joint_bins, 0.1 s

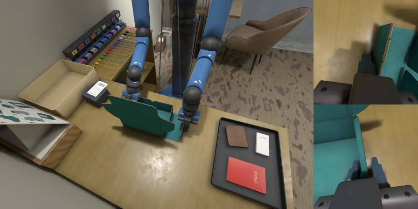R joints -13 3 85 -15 -56 17, 569 -148 848, 57 -9 -81, -1 -100 10, 29. L joints -4 15 75 -2 -78 3, 569 194 838, 21 3 -98, -1 -100 -3, 0. Torso joints 769. Base. Camera 927 216 1543, -53 -26 -81, -34 94 -8

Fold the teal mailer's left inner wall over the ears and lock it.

128 128 127 128 129 128 78 127 129 126 128 129 129 1 128 128 128 128
